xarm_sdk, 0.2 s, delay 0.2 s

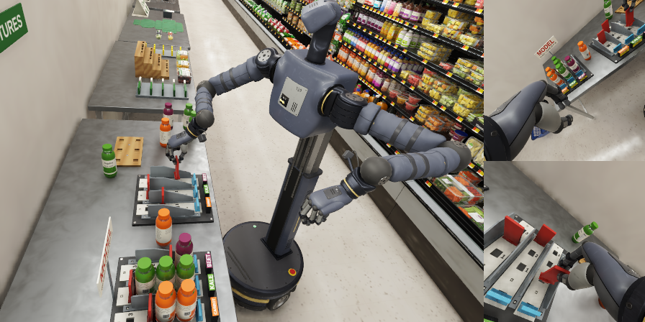R 515 -168 145, 0 0 -100, 93 -37 0, 3, tips 14 37 125, 24 54 126, 7 56 125, -10 43 56, -22 42 51. L 368 434 318, -1 0 -100, -91 41 1, 18, tips 15 -30 124, 24 -64 125, 6 -63 125, -10 -41 66, -21 -39 59. Base. Camera 944 759 921, -52 -62 -59, -82 54 16
right.set_servo_cartesian([514.8, -167.7, 144.7, -179.8, 0.0, 68.1])
right.set_gripper_position(25)
right.move_thumb(14.5, 36.9, 124.7)
right.move_index(23.7, 53.5, 126.3)
right.move_middle(6.6, 56.0, 125.4)
right.move_ring(-9.9, 42.9, 56.3)
right.move_little(-21.7, 41.6, 50.8)
left.set_servo_cartesian([367.6, 433.6, 318.2, 179.3, -0.2, -114.4])
left.set_gripper_position(160)
left.move_thumb(15.0, -30.3, 124.1)
left.move_index(23.8, -63.7, 125.1)
left.move_middle(6.4, -63.2, 125.0)
left.move_ring(-9.7, -40.6, 66.4)
left.move_little(-21.0, -39.4, 59.2)
base.move(0.0, 0.0, 0.0)

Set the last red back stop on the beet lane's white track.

right.set_servo_cartesian([515.5, -167.6, 126.5, -180.0, -0.1, 68.2])
right.set_gripper_position(0)
right.move_thumb(17.4, 55.9, 117.8)
right.move_index(21.6, 43.3, 122.2)
right.move_middle(5.3, 48.0, 121.6)
right.move_ring(-10.0, 43.1, 56.3)
right.move_little(-21.0, 40.8, 51.3)
left.set_servo_cartesian([367.6, 433.5, 318.1, 179.3, -0.2, -114.4])
left.set_gripper_position(162)
left.move_thumb(15.0, -29.7, 124.2)
left.move_index(23.8, -64.2, 124.8)
left.move_middle(6.4, -63.4, 124.9)
left.move_ring(-9.7, -40.6, 65.9)
left.move_little(-20.9, -39.5, 58.9)
